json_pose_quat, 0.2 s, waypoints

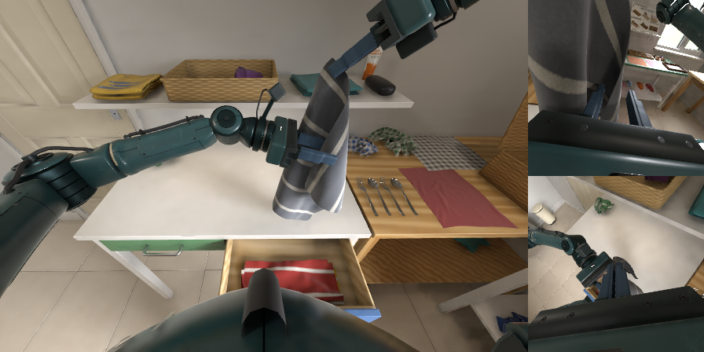R 465 -125 1323, 43 56 -71, 77 -63 -3, 2. L 425 -131 1179, -12 -97 -21, -99 13 0, 37. Base. Head 0 43. Camera 112 0 1404, 73 0 -68, 0 -100 0
{"right": {"position": [0.465, -0.125, 1.323], "rotation": [0.175, -0.837, -0.390, -0.340], "gripper": 0.002}, "left": {"position": [0.425, -0.131, 1.179], "rotation": [0.471, 0.516, -0.584, 0.413], "gripper": 0.037}, "base": [0.000, 0.000, 0.000], "head": [0.000, 0.750]}

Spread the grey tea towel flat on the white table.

{"right": {"position": [0.464, -0.125, 1.323], "rotation": [0.175, -0.837, -0.391, -0.340], "gripper": 0.000}, "head": [0.002, 0.748]}
